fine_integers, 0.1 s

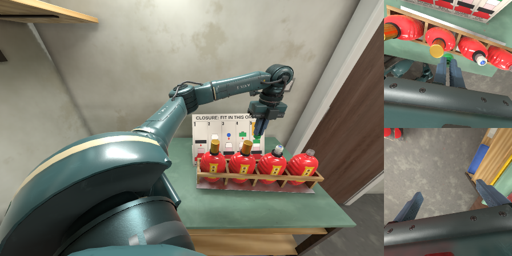R 377 -299 343, 0 0 -100, 0 100 0, 110. L 533 274 306, -1 0 -100, 84 -53 -1, 9. Base. Head 56 32. Camera 80 74 591, 47 70 -54, 83 -56 0
37716,-29852,34291,35,31412,-12,11000,53297,27402,30645,-27491,-15134,80,851,0,0,0,9767,5664

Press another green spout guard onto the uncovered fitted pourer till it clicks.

37707,-29853,34345,29,31408,-10,11000,57623,23996,30145,-27557,-15145,16,649,-7,5,-1,9760,5665
